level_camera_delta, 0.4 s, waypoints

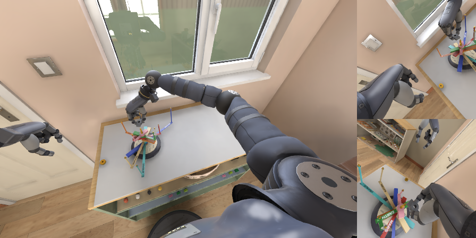R -196 432 400, 0 100 -7, -95 -2 -30, 10, tips 15 29 124, 15 63 125, 6 45 62, -10 43 56, -22 42 51. L -423 355 216, 0 100 2, 11 2 -99, 20, tips 15 -22 125, 15 -72 126, 6 -43 74, -10 -40 66, -21 -39 60. Base. Head -26 46. Camera 625, 0 72 70, 100 0 0

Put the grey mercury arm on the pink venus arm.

R500502493500501500490t502518494i503483495m500500500r500500500l500500500 L500500500500500500501t500501500i500500500m500500500r500500500l500500500 B500500500 E499500
